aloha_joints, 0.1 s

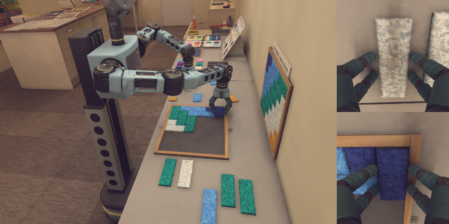R joints 80 -9 -89 42 82 -87 51, 539 44 28, -3 -3 -100, 100 -1 -3, 43, tips 19 -29 131, 19 30 131, -19 30 131, -19 -30 131. L joints 55 94 -74 127 80 -73 32, 337 369 15, 0 0 -100, -100 6 0, 51, tips 19 33 131, 19 -34 131, -19 -34 131, -19 34 131. Torso joints 640. Base. Camera 516 -1057 711, -19 82 -53, 98 18 -7
[0.954, 1.638, -1.297, 2.218, 1.388, -1.272, 0.554, 0.46, 0.019, 0.033, 0.131, 0.019, -0.034, 0.131, -0.019, -0.034, 0.131, -0.019, 0.034, 0.131, 1.402, -0.152, -1.559, 0.731, 1.434, -1.516, 0.895, 0.39, 0.019, -0.029, 0.131, 0.019, 0.030, 0.131, -0.019, 0.030, 0.131, -0.019, -0.030, 0.131, 0.640, 0.000, 0.000, 0.000]

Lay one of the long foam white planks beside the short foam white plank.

[0.954, 1.638, -1.297, 2.218, 1.389, -1.272, 0.554, 0.37, 0.019, 0.028, 0.131, 0.019, -0.029, 0.131, -0.019, -0.029, 0.131, -0.019, 0.029, 0.131, 1.401, -0.156, -1.560, 0.725, 1.435, -1.517, 0.891, 0.37, 0.019, -0.030, 0.131, 0.019, 0.031, 0.131, -0.019, 0.032, 0.131, -0.019, -0.030, 0.131, 0.640, 0.000, 0.000, 0.000]
